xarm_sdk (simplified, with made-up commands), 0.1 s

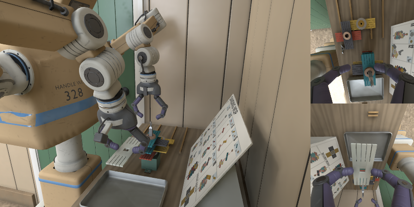R 332 -193 192, 2 34 -94, -100 6 0, 37, tips 0 -27 130, 0 27 130. L 313 91 175, 1 5 -100, 100 -6 1, 52, tips 0 35 132, 0 -34 133. Base. Camera 522 -631 465, -24 93 -29, 97 25 0
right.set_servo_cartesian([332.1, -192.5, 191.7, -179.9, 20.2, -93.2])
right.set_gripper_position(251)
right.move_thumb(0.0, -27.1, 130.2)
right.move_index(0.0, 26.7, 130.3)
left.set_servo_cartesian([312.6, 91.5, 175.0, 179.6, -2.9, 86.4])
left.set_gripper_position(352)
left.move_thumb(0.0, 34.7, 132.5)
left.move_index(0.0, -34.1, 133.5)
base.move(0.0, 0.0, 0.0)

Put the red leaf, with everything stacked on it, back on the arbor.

right.set_servo_cartesian([332.2, -192.2, 191.9, -179.8, 20.0, -93.2])
right.set_gripper_position(151)
right.move_thumb(0.0, -23.3, 128.4)
right.move_index(0.0, 21.1, 127.9)
left.set_servo_cartesian([305.1, 109.6, 175.9, 179.7, -2.9, 89.4])
left.move_thumb(0.0, 34.5, 132.5)
left.move_index(0.0, -33.8, 133.4)
base.move(-0.1, 0.0, 0.0)
